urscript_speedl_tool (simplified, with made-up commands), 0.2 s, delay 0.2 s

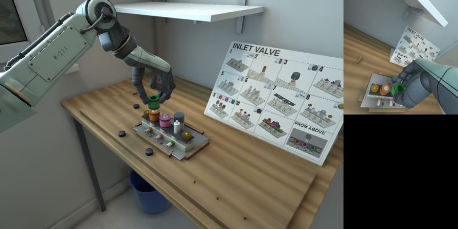R -61 283 573, -1 100 0, 93 1 37, 26, tips 19 33 149, 31 78 150, 8 78 150, -14 51 67. Base. Camera 448, -1 52 86, 100 2 0

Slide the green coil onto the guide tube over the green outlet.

speedl(in_tool([-0.111, 0.076, 0.017, 0.00, 0.00, 0.00]), a=5)
rq_move(230)
set_thumb([0.000, 0.000, 0.000])
set_index([0.000, 0.000, 0.000])
set_middle([0.000, 0.000, 0.000])
set_ring([0.000, 0.000, 0.000])
set_base([0.000, 0.000, 0.00])
